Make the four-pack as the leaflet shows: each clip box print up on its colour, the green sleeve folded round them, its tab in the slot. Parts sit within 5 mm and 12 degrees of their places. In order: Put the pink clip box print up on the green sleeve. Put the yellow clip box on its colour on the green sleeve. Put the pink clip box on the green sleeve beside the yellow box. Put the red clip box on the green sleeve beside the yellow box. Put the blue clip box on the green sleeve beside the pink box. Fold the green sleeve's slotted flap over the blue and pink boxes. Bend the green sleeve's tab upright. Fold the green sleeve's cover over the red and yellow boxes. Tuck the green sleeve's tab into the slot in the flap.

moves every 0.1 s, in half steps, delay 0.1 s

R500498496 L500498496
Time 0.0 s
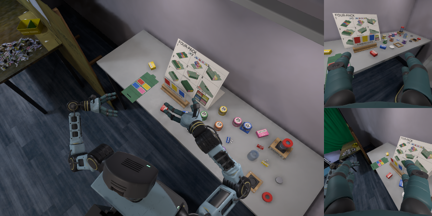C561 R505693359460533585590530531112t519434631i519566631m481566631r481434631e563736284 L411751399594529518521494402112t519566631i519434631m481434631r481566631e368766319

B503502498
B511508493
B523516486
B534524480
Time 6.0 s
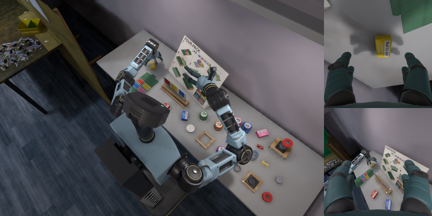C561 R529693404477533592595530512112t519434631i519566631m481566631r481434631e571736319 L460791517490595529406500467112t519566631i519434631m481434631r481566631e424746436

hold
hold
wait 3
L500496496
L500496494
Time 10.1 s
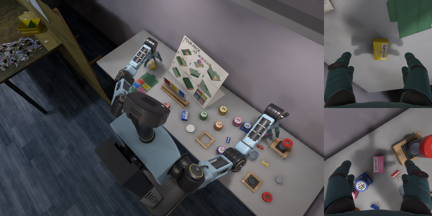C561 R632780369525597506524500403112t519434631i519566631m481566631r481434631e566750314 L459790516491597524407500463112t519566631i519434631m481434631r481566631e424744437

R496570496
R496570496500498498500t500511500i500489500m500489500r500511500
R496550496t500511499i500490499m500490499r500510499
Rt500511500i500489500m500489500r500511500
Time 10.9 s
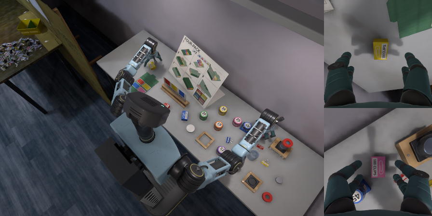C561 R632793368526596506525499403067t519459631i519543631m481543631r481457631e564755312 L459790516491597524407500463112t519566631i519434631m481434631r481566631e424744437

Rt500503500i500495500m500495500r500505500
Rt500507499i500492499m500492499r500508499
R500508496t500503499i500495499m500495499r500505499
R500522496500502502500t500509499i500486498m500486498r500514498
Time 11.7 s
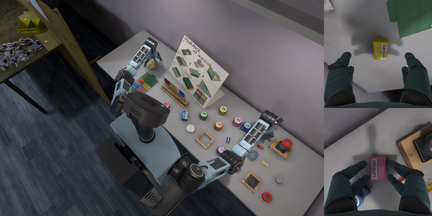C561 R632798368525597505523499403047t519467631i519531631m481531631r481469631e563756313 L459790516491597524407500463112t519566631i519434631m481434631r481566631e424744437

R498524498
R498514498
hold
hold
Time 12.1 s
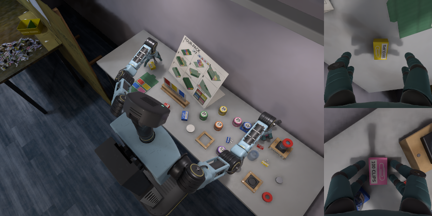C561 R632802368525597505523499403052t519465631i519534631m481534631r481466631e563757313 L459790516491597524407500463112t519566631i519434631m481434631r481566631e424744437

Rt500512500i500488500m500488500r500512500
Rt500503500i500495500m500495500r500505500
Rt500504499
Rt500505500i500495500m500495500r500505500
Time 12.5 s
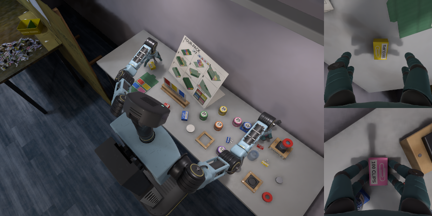C561 R632803368525597505523499403040t519472631i519528631m481528631r481472631e562757313 L459790516491597524407500463112t519566631i519434631m481434631r481566631e424744437

Rt500505500
Rt500505500
Rt500502499m500497499r500503499
Rt500505498i500491498m500491498r500508498
Rt500508497i500486496m500486496r500513496
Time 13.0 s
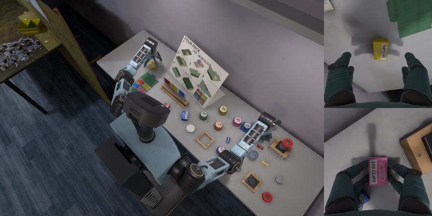C561 R632803368525597505523499403037t519474631i519527631m481527631r481474631e562757313 L459790516491597524407500463112t519566631i519434631m481434631r481566631e424744437

Rt500509498
Rt500508498
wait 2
L498500496500498500500t500488500i500512500m500512500r500488500
L498504496
L498508496t500489500i500511500m500511500r500489500
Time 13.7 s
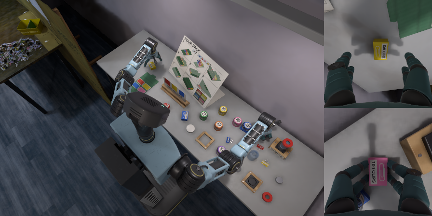C561 R632803368525597505523499403035t519474631i519526631m481526631r481474631e562757313 L459790516491597524407500463112t519564631i519436632m481436631r481564631e424744437

L496510496t500489499i500510499m500510499r500490499
L496510494t500489500i500511500m500511500r500489500
L494512494t500489500i500511500m500511500r500489500
L494512494t500488500i500511500m500512500r500488500
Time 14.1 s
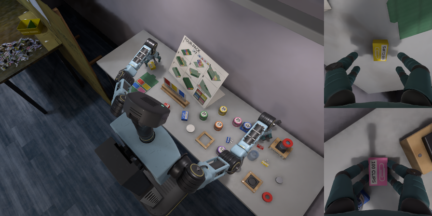C561 R632803368525597505523499403035t519474631i519526631m481526631r481474631e562757313 L458792515490597524407500462081t519548631i519450631m481450631r481550631e424745437

L496512494t500490500i500511500m500511500r500489500
L496512494t500495500i500504500m500504500r500496500
L496514494500498500500t500497500i500504500m500505500r500495500
L496514496t500498500i500503500
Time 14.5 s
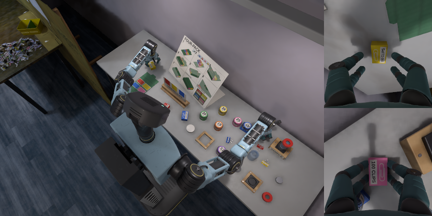C561 R632803368525597505523499403035t519474631i519526631m481526631r481474631e562757313 L458794515490597524407500462058t519536631i519462631m481462631r481538631e423745436

L496512496t500494499i500508499m500509499r500491499
L498512496t500498500i500502500m500502500r500498500
L498512496t500501500i500501500
L500512496
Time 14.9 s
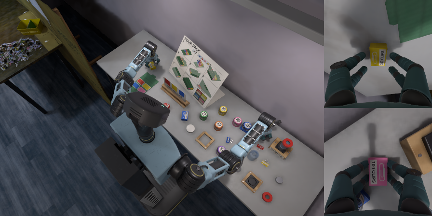C561 R632803368525597505523499403035t519474631i519526631m481526631r481474631e562757313 L457797515490597524408500461049t519532631i519466631m481467631r481533631e423746436

L500512496
L500510498
L498510498
L498508498
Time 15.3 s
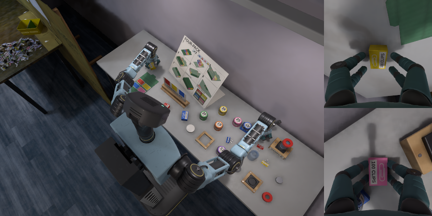C561 R632803368525597505523499403035t519474631i519526631m481526631r481474631e562757313 L457799515490597524408500461052t519534631i519466631m481466631r481534631e423747435

L498506496
L500506496
L500504496
L500504496
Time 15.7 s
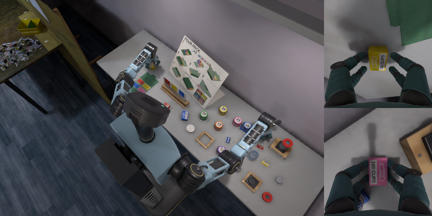C561 R632803368525597505523499403035t519474631i519526631m481526631r481474631e562757313 L457801515490597524408500461053t519534631i519466631m481466631r481534631e423747435

L498504496
L498506496
hold
L500504498
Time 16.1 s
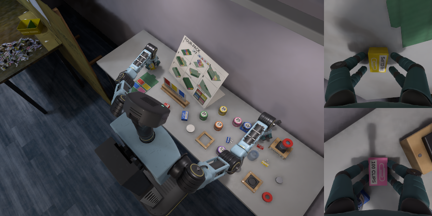C561 R632803368525597505523499403035t519474631i519526631m481526631r481474631e562757313 L457802515490597524408500461053t519534631i519466631m481466631r481534631e423748435

L500504498
hold
hold
hold
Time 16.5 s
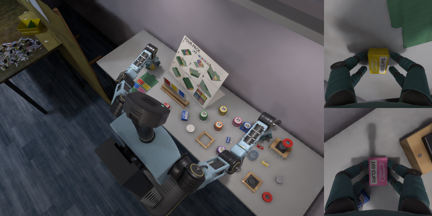C561 R632803368525597505523499403035t519474631i519526631m481526631r481474631e562757313 L457803515490597524408500461053t519534631i519466631m481466631r481534631e424748435

Lt500488500i500512500m500512500r500488500
Lt500497499i500505499m500505499r500495499
Lt500497500i500504500m500504500r500496500
Lt500495500i500506500m500506500r500494500
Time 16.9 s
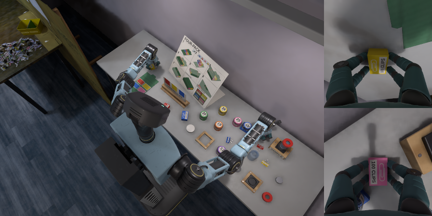C561 R632803368525597505523499403035t519474631i519526631m481526631r481474631e562757313 L457803515490597524408500461041t519529631i519472631m481472631r481528631e424748435

Lt500496500i500505500m500505500r500495500
Lt500495500i500505500m500505500r500495500
Lt500498500i500504499m500504499r500496499
Lt500495499i500509498m500509498r500491498
Lt500492498i500514496m500515496r500486496
Li500514496r500486496
Lt500492498r500486496
hold
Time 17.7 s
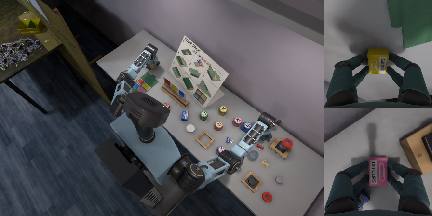C561 R632803368525597505523499403035t519474631i519526631m481526631r481474631e562757313 L457803515490597524408500461035t519526631i519474631m481474631r481526631e424748435

hold
R498468496 L498470496
R498436492500494498500 L498446490
R491402470496476496500 L491432464500492500500
R482388445488452494500 L485436427500484500500
R473392417480428493500e523508423 L476456391500476500500
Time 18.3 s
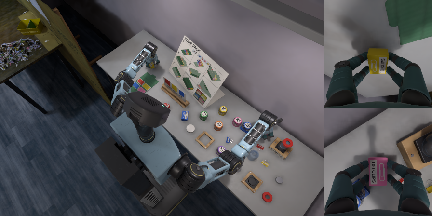C561 R632795367526596506526499404035t519474631i519526631m481526631r481474631e563756312 L457797514490597524408500461035t519526631i519474631m481474631r481526631e421747435

R468408401474412491500e524508403 L471476367500472500500
R464434393472404491500 L470492355498470500500
R462456390470400491500 L470498351498468500500
R462472388468398491500 L470500355498468500500
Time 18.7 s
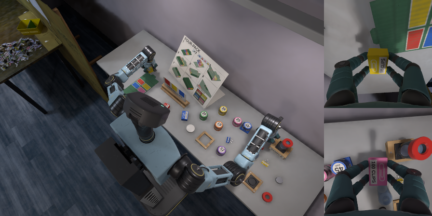C561 R628780354529596507563486424035t519474631i519526631m481526631r481474631e566759297 L453792495487596523414501448035t519526631i519474631m481474631r481526631e405747430

R462480388466398491500 L471500365498470502500
R462482388466398489500e497468356 L472500383498474502500e445490464
R462486390466398489500e494450350 L478500407498480502500e459484474
R462492388466400491500e484438347 L484500439e473484485
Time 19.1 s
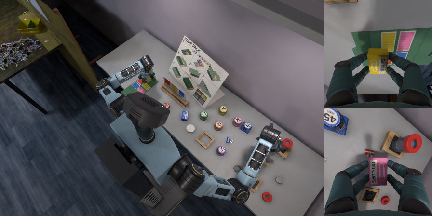C561 R622776337531595507592472472035t519474631i519526631m481526631r481474631e566758277 L449792474483596521424501435035t519526631i519474631m481474631r481526631e393746423

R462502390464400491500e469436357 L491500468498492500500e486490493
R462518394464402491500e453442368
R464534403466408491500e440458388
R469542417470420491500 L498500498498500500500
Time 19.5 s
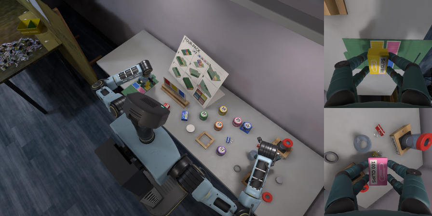C561 R616776319534594507589466529035t519474631i519526631m481526631r481474631e562749253 L447792467482596519428501431035t519526631i519474631m481474631r481526631e389744420

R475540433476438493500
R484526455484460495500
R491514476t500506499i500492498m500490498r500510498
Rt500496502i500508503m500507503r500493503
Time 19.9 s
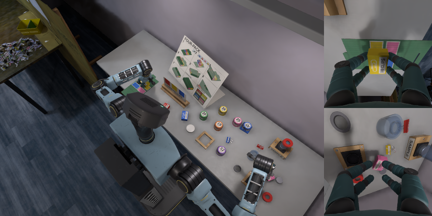C561 R612782308535593508570468564017t519482629i519515628m481515628r481484628e552747241 L447792466482597519428500431035t519526631i519474631m481474631r481526631e389744421

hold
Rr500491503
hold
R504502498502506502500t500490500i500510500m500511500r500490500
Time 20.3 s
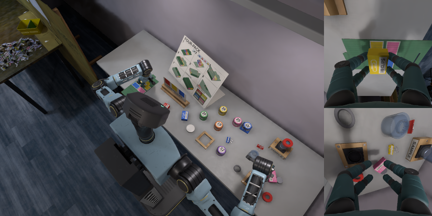C561 R612783307535593507568469567026t519478631i519521631m481520631r481479631e552747240 L447792467482597519428500431035t519526631i519474631m481474631r481526631e389744421

R516508497504524506500t500489500i500511500m500512500r500489500
R534518493508546512500m500510500
R550526492509568518500
R562532490509584520500
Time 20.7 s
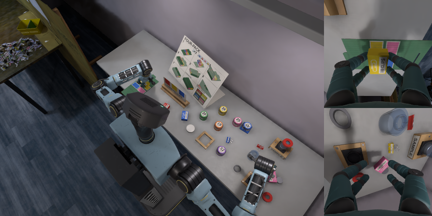C561 R614784306533594505575470559046t519468631i519531631m481531631r481470631e553747242 L447792467482597519428500431035t519526631i519474631m481474631r481526631e389744421

R568534491507590520500
R564534490505588516500
R554528492504576512500
R540520494502558508500
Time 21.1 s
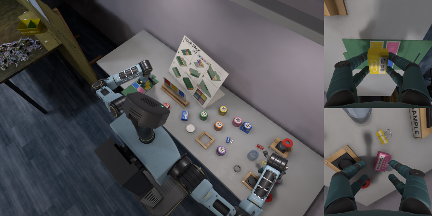C561 R624789305522597496596479517049t519467631i519533631m481533631r481468631e561749251 L447792467482597519428500431035t519526631i519474631m481474631r481526631e389744421

R522512497500536504500
hold
hold
hold
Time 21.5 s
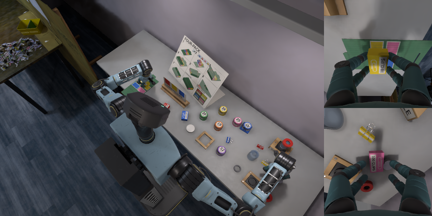C561 R629792304516598491598483492049t519467631i519533631m481533631r481468631e564751258 L447792467482597519428500431035t519526631i519474631m481474631r481526631e389744420

hold
hold
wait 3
R500516500
R502532502
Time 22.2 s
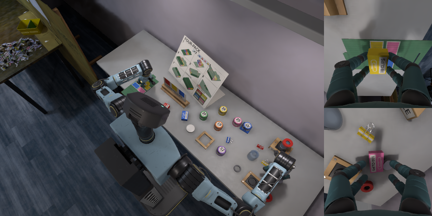C561 R629792304517598491598482491049t519467631i519533631m481533631r481468631e564751258 L447792467482597519428500431035t519526631i519474631m481474631r481526631e389744421

R502544502
R500544500502500500500
R500538500
R498532498
